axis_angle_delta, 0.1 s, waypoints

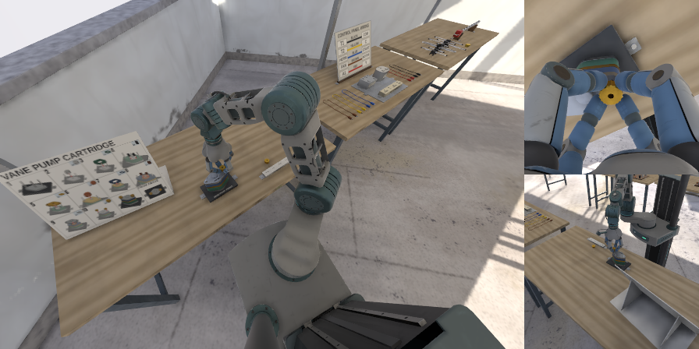R 480 103 119, 0 0 -100, -91 -41 0, 21, tips 0 -20 156, 19 0 158, 0 19 157, -21 0 157. Base. Camera 5 134 719, 51 -23 -83, -41 -91 0

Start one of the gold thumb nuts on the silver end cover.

rotation: -0.49 0.87 -0.05 0.3; gripper: 0.6; thumb: 0.0 0.9 -0.5; index: -2.0 0.1 -1.0; middle: -0.1 -1.8 -0.9; ring: 1.8 0.1 -0.9
base: 0.0 0.0 0.0
